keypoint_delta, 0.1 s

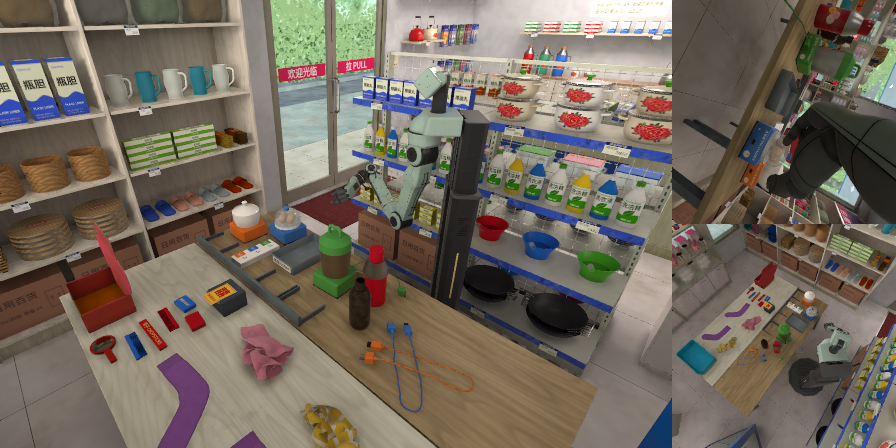R -26 883 1849, -92 38 11, -6 14 -99, 36, tips 19 18 149, 19 95 150, 8 52 89, -13 49 80. Base. Camera 1043, -1 49 87, 100 1 0

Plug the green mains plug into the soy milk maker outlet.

R501500499500499499500499499t500500500i500500500m500500500r500500500 B500500500
